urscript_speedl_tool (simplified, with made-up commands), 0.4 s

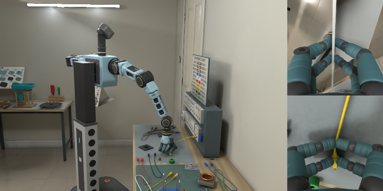R 162 717 1538, 5 100 -6, 81 0 58, 0, tips 19 -5 110, 19 7 110, -19 9 109, -19 -10 109. L -481 353 2536, -20 97 -15, 77 25 58, 0, tips 19 4 129, 19 -9 129, -19 -9 130, -19 3 130. Base. Camera 713, 0 21 98, 100 -1 0

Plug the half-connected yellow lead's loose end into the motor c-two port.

right: speedl(in_tool([-0.010, 0.005, -0.183, 0.00, 0.00, -0.01]), a=5)
right: rq_move(255)
right: set_thumb([0.000, 0.000, 0.000])
right: set_index([0.000, 0.000, 0.000])
right: set_middle([0.000, -0.003, -0.003])
right: set_ring([0.000, 0.003, -0.002])
left: speedl(in_tool([-0.001, 0.000, 0.000, 0.00, 0.00, 0.00]), a=5)
left: rq_move(255)
left: set_thumb([0.000, 0.000, 0.000])
left: set_index([0.000, 0.000, 0.000])
left: set_middle([0.000, 0.000, 0.000])
left: set_ring([0.000, 0.000, 0.000])
set_base([0.000, 0.000, 0.000])
